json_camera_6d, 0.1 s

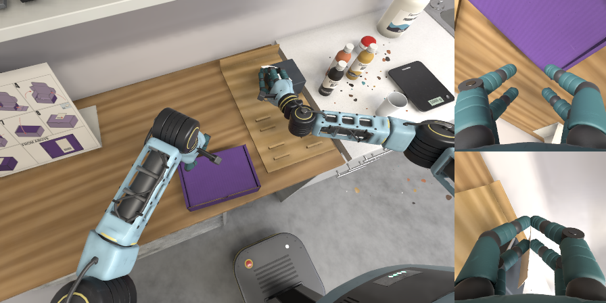R 131 -257 729, -34 -78 52, 26 -61 -75, 0, tips 18 -6 131, 19 7 131, -19 6 131, -19 -7 131. L -96 1 625, -1 18 98, -50 85 -16, 35, tips 19 25 131, 19 -25 131, -19 -25 131, -19 25 131. Base. Camera 1638, 1 -39 -92
{"right": {"position": [0.131, -0.257, 0.729], "rotation": [-0.903, 0.119, -0.413, 0.260, -0.612, -0.747], "gripper": 0.000, "thumb": [0.018, -0.006, 0.131], "index": [0.019, 0.007, 0.131], "middle": [-0.019, 0.006, 0.131], "ring": [-0.019, -0.007, 0.131]}, "left": {"position": [-0.096, 0.001, 0.625], "rotation": [0.864, 0.497, -0.082, -0.503, 0.849, -0.161], "gripper": 0.035, "thumb": [0.019, 0.025, 0.131], "index": [0.019, -0.025, 0.131], "middle": [-0.019, -0.025, 0.131], "ring": [-0.019, 0.025, 0.131]}, "base": [0.000, 0.000, 0.000]}

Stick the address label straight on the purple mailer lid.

{"right": {"position": [0.103, -0.197, 0.701], "rotation": [-0.781, 0.316, -0.538, 0.206, -0.683, -0.701], "gripper": 0.000, "thumb": [0.018, -0.004, 0.130], "index": [0.019, 0.003, 0.129], "middle": [-0.019, 0.001, 0.128], "ring": [-0.019, -0.003, 0.128]}, "left": {"position": [-0.095, 0.001, 0.625], "rotation": [0.864, 0.497, -0.081, -0.503, 0.849, -0.161], "gripper": 0.035, "thumb": [0.019, 0.026, 0.132], "index": [0.019, -0.026, 0.131], "middle": [-0.019, -0.025, 0.131], "ring": [-0.019, 0.025, 0.131]}, "base": [0.000, 0.000, 0.000]}
